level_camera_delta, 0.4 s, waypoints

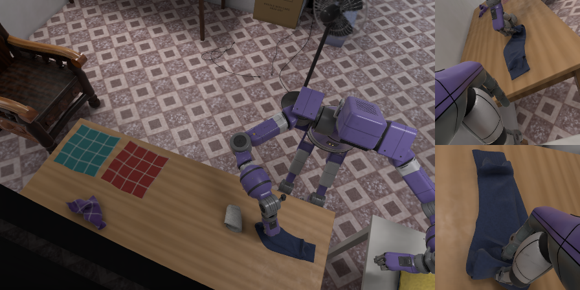R 249 1336 378, -16 93 32, 40 36 -84, 6, tips 14 28 126, 23 48 125, 6 50 125, -10 43 56. L 675 1212 193, 0 100 -1, 98 0 -17, 24, tips 15 -19 124, 15 -74 125, 7 -43 74, -10 -40 66. Base. Camera 2184, 1 86 52, 100 -1 0

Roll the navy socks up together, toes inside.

R505506488524493513494t502520495i499496498m500493497r500499500 L500500500500500500499t500500500i500500500m500500500r500500500 B500500500
